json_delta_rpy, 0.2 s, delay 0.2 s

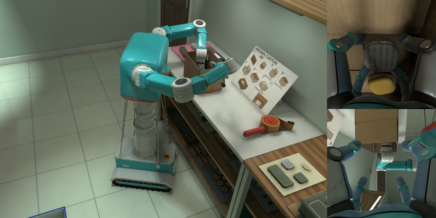R 452 -122 281, -18 79 -58, -78 24 57, 85, tips 0 -49 123, 49 0 123, 0 49 123, -49 0 123. L 357 160 21, 0 0 -100, -33 -95 0, 74, tips 0 44 123, 44 0 123, 0 -44 123, -44 0 123. Base. Camera 313 -1585 1112, -9 78 -61, 99 13 2

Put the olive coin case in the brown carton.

{"left": {"position": {"x": 1.6, "y": 0.4, "z": 34.9}, "grip": 0.60}}
